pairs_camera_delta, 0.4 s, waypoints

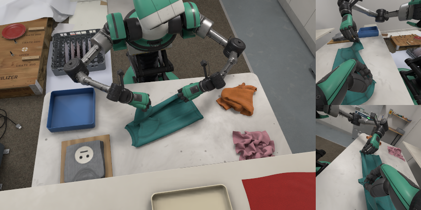R -78 -12 1177, -3 29 96, 100 -1 3, 0, tips 15 45 122, 21 57 126, 5 55 125, -13 50 122, -28 52 109. L 133 -71 1268, -22 9 97, 90 -36 24, 0, tips 17 -46 121, 22 -59 125, 4 -55 124, -13 -53 122, -28 -55 109. Base. Camera 1093, 2 -53 -85

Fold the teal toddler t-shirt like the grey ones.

R: position x=-6 y=-14 z=+8 rotation rx=-0.7 ry=+0.5 rz=+0.3 grip=+1 thumb thumb_x=+4 thumb_y=+25 thumb_z=-13 index index_x=-1 index_y=-18 index_z=-7 middle middle_x=+0 middle_y=-7 middle_z=-3 ring ring_x=+0 ring_y=+0 ring_z=+0 little little_x=+0 little_y=+1 little_z=+0 | L: position x=-4 y=-4 z=+5 rotation rx=-0.4 ry=+0.2 rz=-0.2 thumb thumb_x=+2 thumb_y=-22 thumb_z=-12 index index_x=-1 index_y=+16 index_z=-6 middle middle_x=+0 middle_y=+6 middle_z=-3 ring ring_x=+0 ring_y=+0 ring_z=+0 little little_x=+0 little_y=+0 little_z=+0 | base forward=+0 left=+0 turn_left=+0.1
